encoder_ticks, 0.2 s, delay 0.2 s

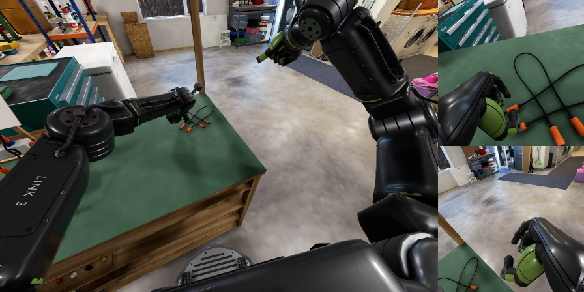R joints 88 50 -51 109 50 -99 111, 562 -256 334, 57 41 -71, 58 -82 0, 13, tips 17 27 106, 17 67 108, 6 43 74, -10 40 66, -22 39 59. L joints 94 -1 -114 48 69 -67 109, 691 33 36, 17 -18 -97, -71 -70 1, 13, tips 17 -27 106, 17 -67 108, 7 -44 74, -10 -40 66, -22 -39 59. Torso joints 373. Base. Camera 101 -19 490, 65 -14 -74, -21 -98 0
3054,2622,1472,3294,2615,921,3310,13,17,27,106,17,67,108,6,43,74,-10,40,66,-22,39,59,3115,2038,751,2593,2832,1287,3283,13,17,-27,106,17,-67,108,7,-44,74,-10,-40,66,-22,-39,59,373,0,0,2048

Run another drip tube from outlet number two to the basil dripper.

3054,2621,1471,3295,2614,920,3312,13,17,27,106,17,66,108,6,43,75,-10,40,65,-21,40,59,3116,2044,752,2598,2831,1288,3283,14,17,-26,106,17,-67,108,7,-43,74,-10,-40,65,-21,-39,59,373,0,0,2048
